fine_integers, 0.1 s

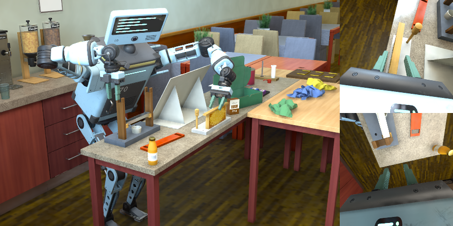R 442 -365 262, 1 0 -100, 99 17 1, 39. L 602 196 116, 13 -69 -72, -98 -18 0, 45. Base. Camera 1958 -1553 791, -66 68 -31, 72 69 -1
44249,-36513,26221,20178,23983,105,3856,60189,19560,11620,19470,-16228,7938,4529,0,0,0

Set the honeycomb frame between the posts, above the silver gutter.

44236,-36541,26210,20180,23984,106,3856,60186,19560,11019,19475,-16226,7969,929,-23,-16,0
